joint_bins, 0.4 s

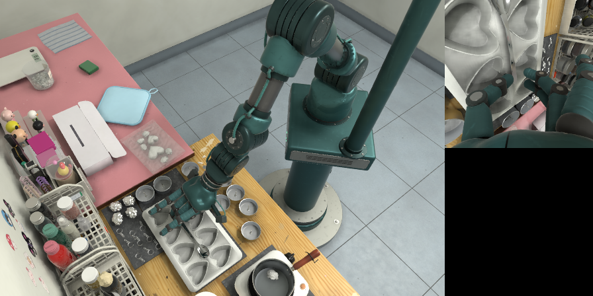R joints -56 40 115 11 -11 14, 435 510 36, 48 38 -79, 59 52 62, 16, tips 0 -18 144, 35 87 140, 12 15 146, -12 16 146, -35 89 140. Camera 253 925 960, 10 -59 -80, -99 -16 0

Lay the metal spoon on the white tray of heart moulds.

128 125 128 128 131 128 112 128 115 128 128 133 124 128 139 128 128 140 128 128 134 123
